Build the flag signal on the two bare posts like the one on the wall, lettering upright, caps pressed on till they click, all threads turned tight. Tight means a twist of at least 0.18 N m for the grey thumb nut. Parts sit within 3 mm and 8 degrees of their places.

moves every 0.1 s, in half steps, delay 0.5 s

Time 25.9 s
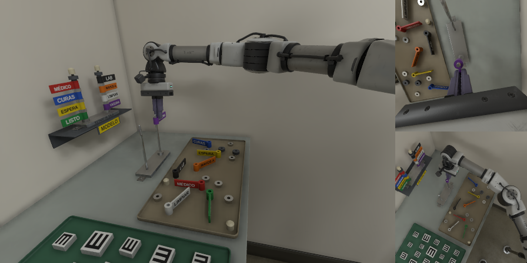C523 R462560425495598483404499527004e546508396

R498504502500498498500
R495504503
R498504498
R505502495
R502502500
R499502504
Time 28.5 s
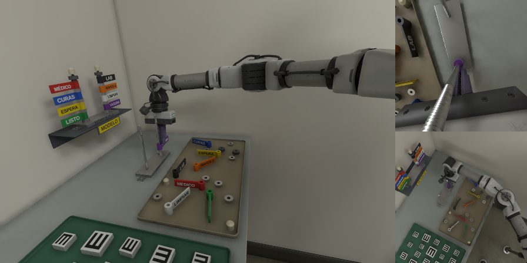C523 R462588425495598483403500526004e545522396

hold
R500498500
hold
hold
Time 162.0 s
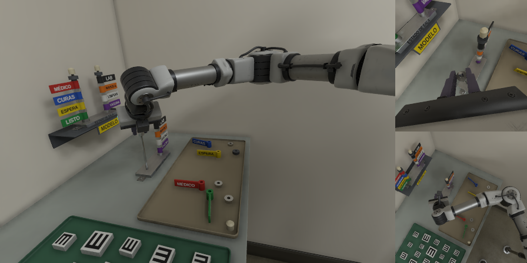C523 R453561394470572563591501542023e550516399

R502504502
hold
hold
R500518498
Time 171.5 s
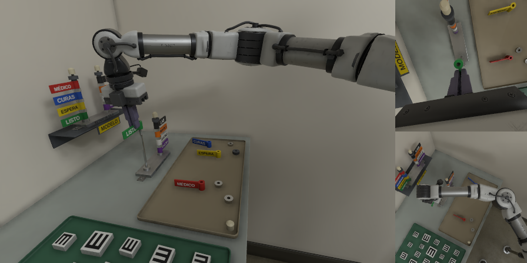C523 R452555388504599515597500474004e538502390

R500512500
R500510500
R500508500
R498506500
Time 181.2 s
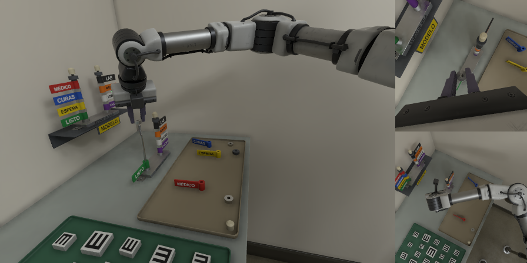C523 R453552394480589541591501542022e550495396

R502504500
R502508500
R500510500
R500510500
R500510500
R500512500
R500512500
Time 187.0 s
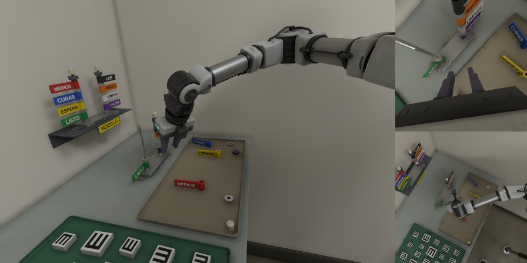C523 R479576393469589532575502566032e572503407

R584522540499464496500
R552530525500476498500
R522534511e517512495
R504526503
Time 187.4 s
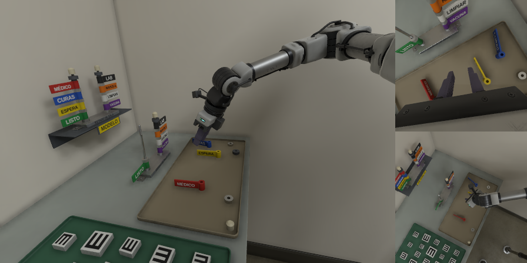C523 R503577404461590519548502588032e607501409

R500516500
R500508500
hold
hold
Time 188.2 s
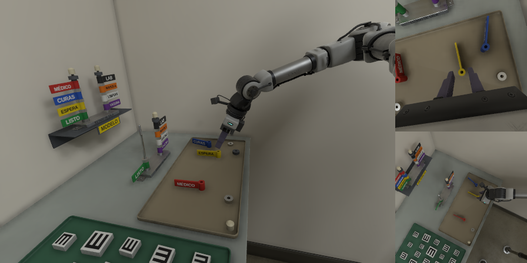C523 R518585411458590510527502596032e627503404

R498532500
R500524500
R502514500
R500506500
R500502500
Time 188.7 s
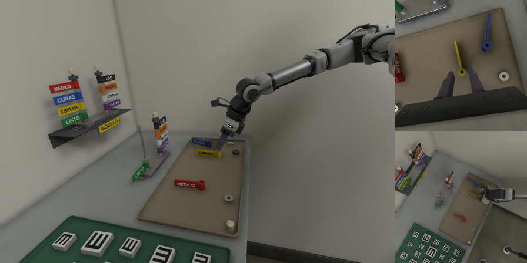C523 R518588411458590510528502596032e626505405

hold
hold
R500500500498500500468
hold
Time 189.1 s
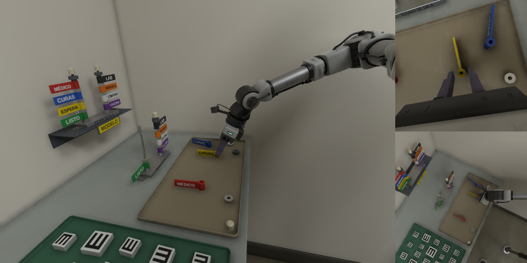C523 R518593411458590510528502596032e626508405

hold
hold
hold
hold
hold
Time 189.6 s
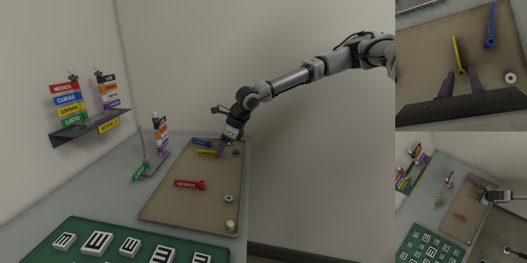C523 R518593411458590510528502596032e626509405

hold
hold
hold
R500482500
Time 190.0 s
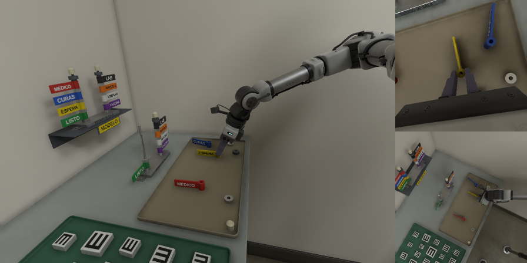C523 R517593411459590510528502596019e626509405

R500460500
R500434500
R500416500502498500500
R491406496500492500500
R477406491500484500500
R449416481500464500500
R419428467500442500500
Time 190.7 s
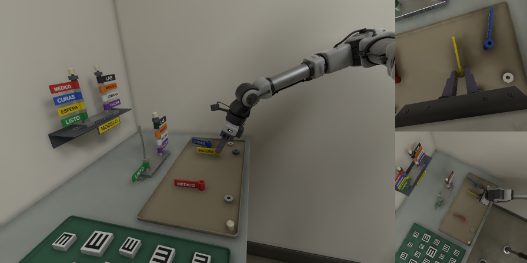C523 R518587411459590510528502596019e627504405

R398440458500428500500
R389448456500422500500
R385452454500418500500
R385452454500416500500
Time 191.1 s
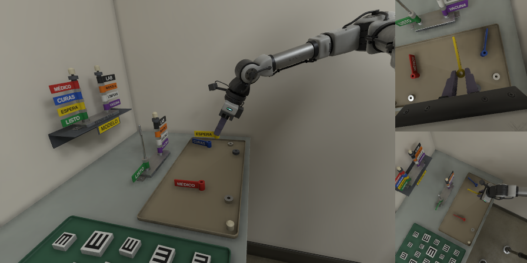C523 R515570410458590508522502598019e627496403

R385454456500418500500
R386458460500420502500
R393472476502424502500
R401486494502430502500
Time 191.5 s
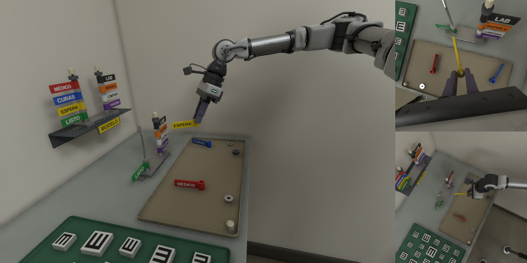C523 R492555401460590484465501594019e601499409

R424504503500448500500
R454522507502470500500
R478526508502486500500
R492518507
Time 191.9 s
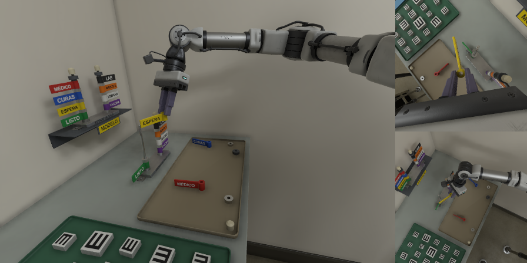C523 R468545392476590464417501556019e566502405

R499510504
hold
hold
R500500500
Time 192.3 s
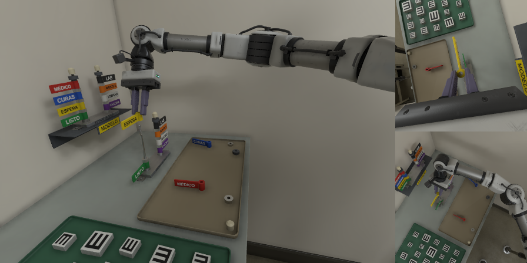C523 R454546392489590458404501527019e548504397

hold
hold
hold
R500502502
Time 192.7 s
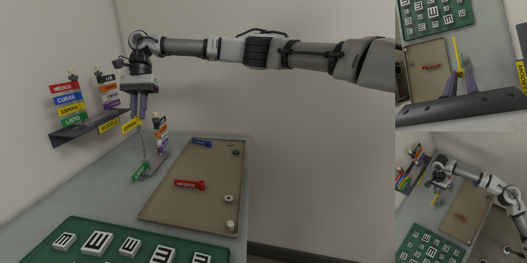C523 R453549393490590458403500525019e546505396

hold
R502506502
R502510500
R500512500
R500510500
R500510502
R500510502
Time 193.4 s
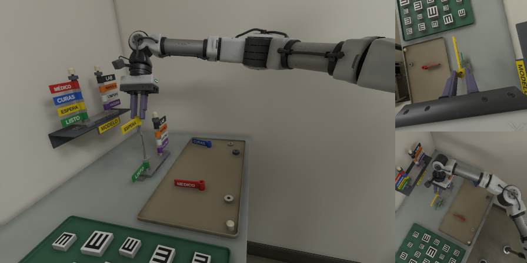C523 R453549393489590458403500525019e546506396

R500510500
R500512500
R500512500
R500510500
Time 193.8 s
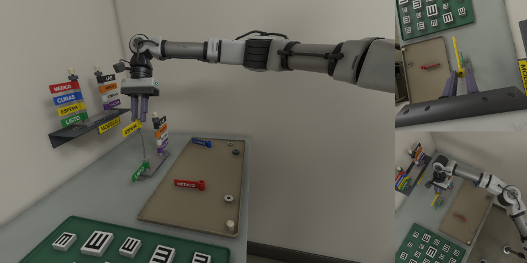C523 R453552393490590458403500525019e546507396

R500510500
R500510500
R500510500
R500510500
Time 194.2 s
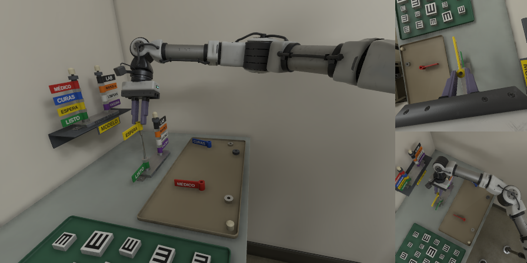C523 R453554393489590458403500525019e546508397

R500510500
R500510500
R498508498
hold
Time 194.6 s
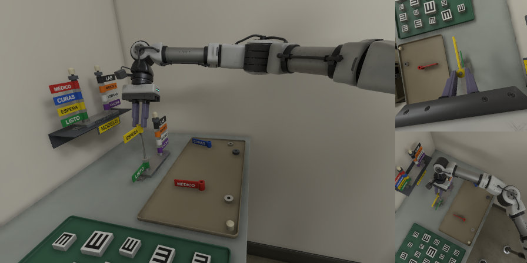C523 R453556393489590458403500525019e546509397

R500504500
R501502504
R498500502
R496500497
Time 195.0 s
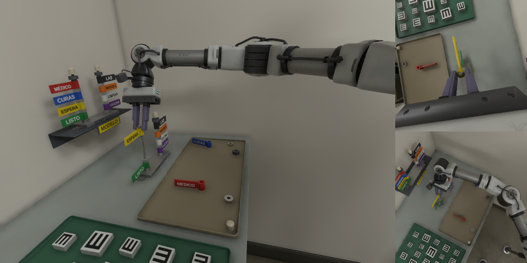C523 R453558393489590458403500525019e546510397

R498504500502500502500
R500504502
R502504502
hold
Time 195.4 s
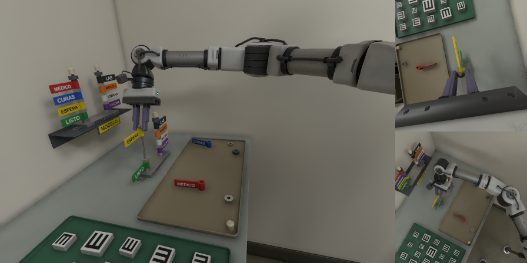C523 R453559393490590458403501525019e546511397

hold
hold
R500516500
R500534498
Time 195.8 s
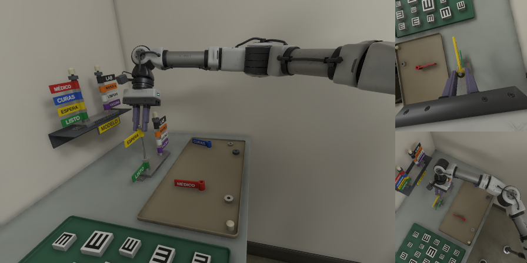C523 R453559393489590458403500525019e547511397

R498550498
R500560498
R500564498
R500558498
R500544498
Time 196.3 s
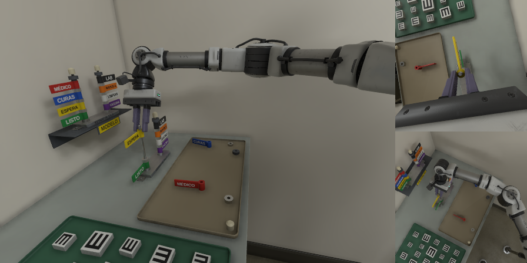C523 R453562393489590458403500525019e547513397

R500530498
R500518498
R500510498500500500511
hold
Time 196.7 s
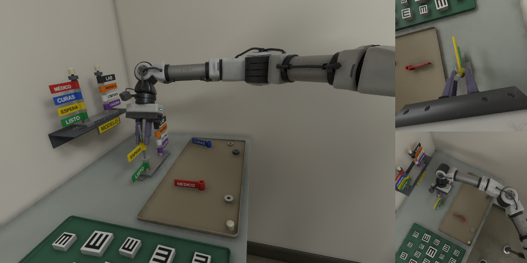C523 R453573393489590458403499525019e547518397

hold
hold
hold
hold
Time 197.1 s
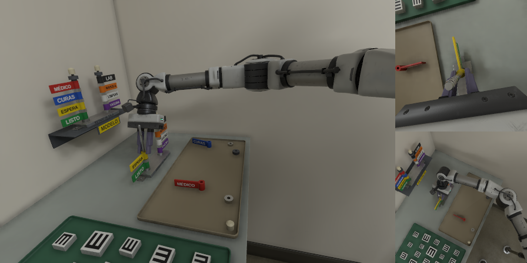C523 R453580393488590459403499526019e547521397

hold
hold
R500500502
hold
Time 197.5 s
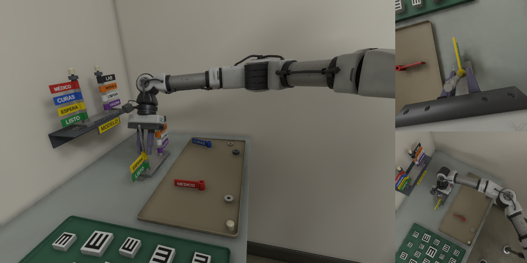C523 R453581393489590459403499526030e547522397

hold
hold
hold
hold
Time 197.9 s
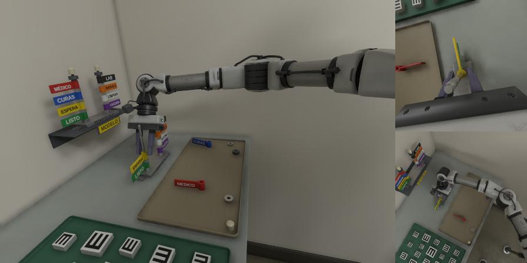C523 R453581393489590459403499526030e547522397

hold
hold
hold
hold
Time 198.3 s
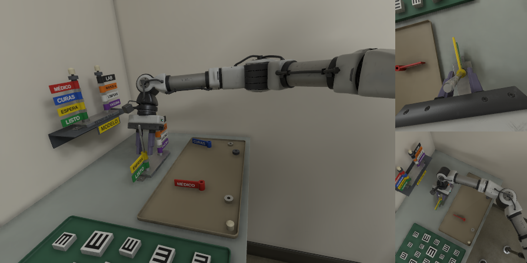C523 R453581393489590459403499526030e547522397

hold
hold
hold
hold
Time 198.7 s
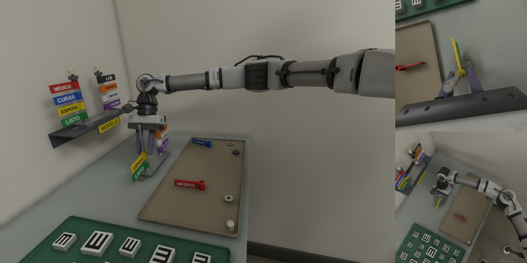C523 R453581393489590459403499526030e547522397

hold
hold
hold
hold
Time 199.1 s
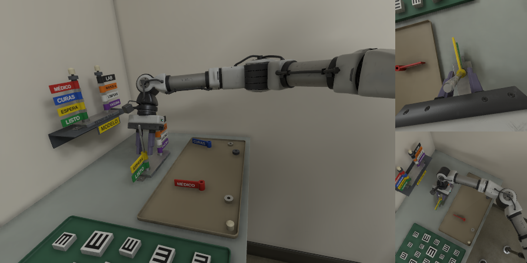C523 R453581393489590459403499526030e547522397

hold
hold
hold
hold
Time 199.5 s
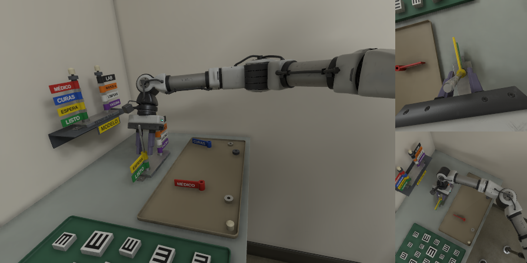C523 R453581393489590459403499526030e547522397

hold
R500484500
R500464500
R500438500
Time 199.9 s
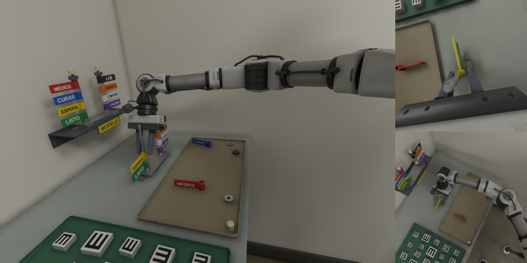C523 R453581393489590459403499526030e547522397

R500422500
R500414500
R500412498
R500412498
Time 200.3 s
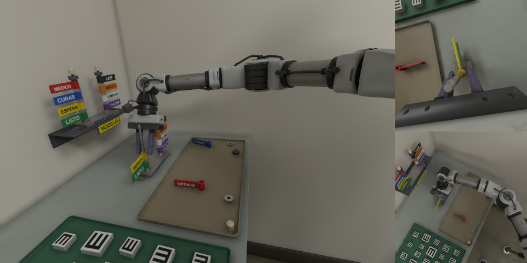C523 R453580393489590459403499526030e547521397

R504414503500502500500
R526426514498518500500
R551446529498536500508
R577490544498552500500
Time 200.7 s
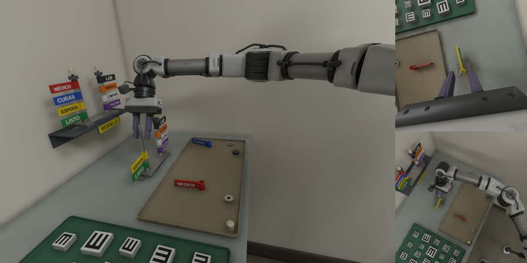C523 R453564393488590459403499526030e547513398

R591528552498564502500
R597550553498570502500
R599552553498570502500e650504523
R599552553498570502500
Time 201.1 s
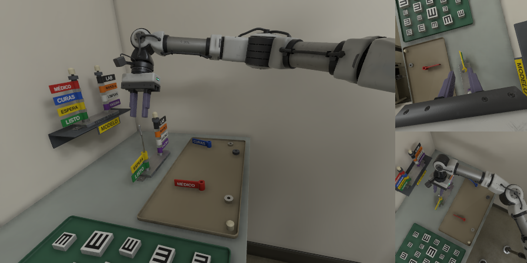C523 R455546394487590459405500531030e550504399

R599552553498570502500
R599552553498570502500
R599552555500570502500
R599552555500568502500
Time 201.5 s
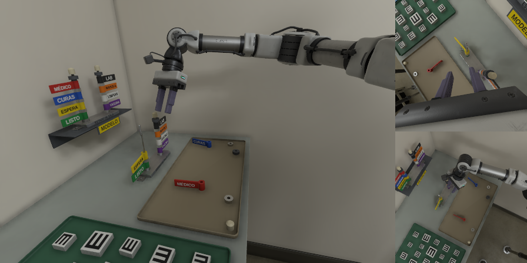C523 R477550406467590470432500574038e588505410

R597552553500568502500
R597552555500570500500
R597552555500570500500
R586554548500562502500
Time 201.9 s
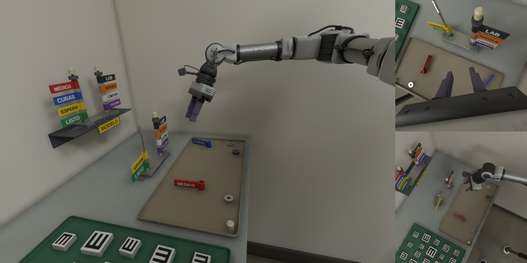C523 R495560416456589486472501596038e609504409

R570556537502550502500
R543550521500530500500
R518540510500512498500
R504528503500504498500
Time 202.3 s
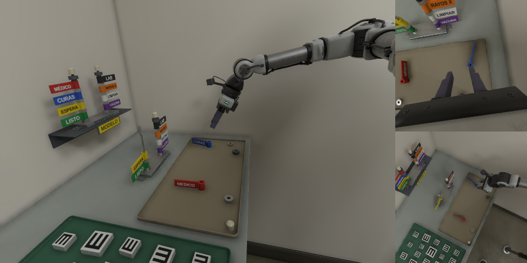C523 R516571427454588510524501597038e629501403

R500516500
R500506500500500500500
hold
hold
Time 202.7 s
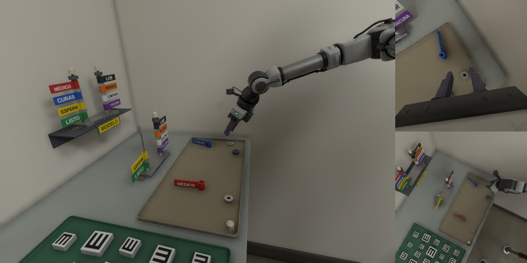C523 R531583435460588525557502582038e637503400

R498514500
R498530498
R500536498
R500532500
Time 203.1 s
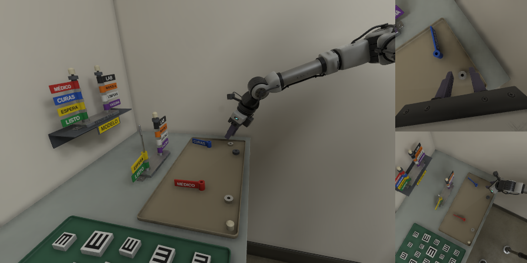C523 R532587436460588526558502581038e636505400

R500524500
R500516498
R500506500
hold
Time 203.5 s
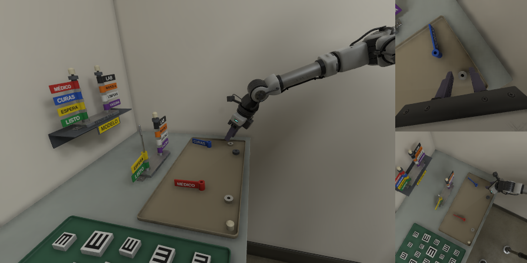C523 R531590435461588526558502581038e636507401

R500500500
hold
R500500500500500500462
hold
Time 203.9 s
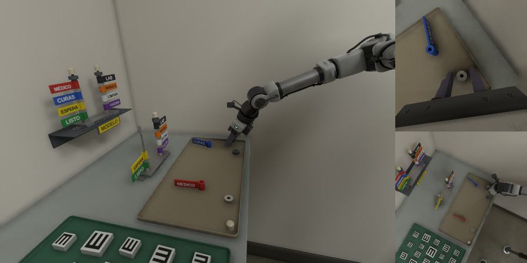C523 R531596435460588526558502581038e636511401

hold
hold
hold
hold
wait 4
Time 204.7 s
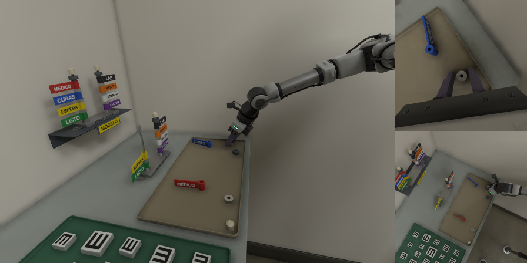C523 R531596435460588526558502581027e636511401

R500484500
R498462500
R485436493500502500500
R467420483500506500500
R439422469500512500500
R415434456500516500500
R402442451500518500500e406466530
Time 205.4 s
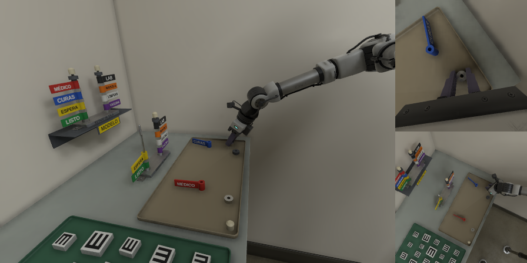C523 R531595435460588526558502581023e636510401

R398446448500520500500e394466527
R397446446500520500500e387470522
R396446448500520500500e387472513
R396448448500518500500
